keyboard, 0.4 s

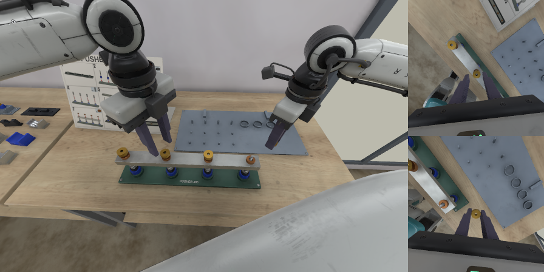R 215 355 277, 1 100 1, 72 -1 70, 27. L -115 307 230, -1 100 0, 54 0 84, 40. Base. Head -20 50. Camera 480, 0 76 64, 100 0 0

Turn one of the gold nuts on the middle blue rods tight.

R> a71 r28 s39 q17 x27 L> d3 f2 w1
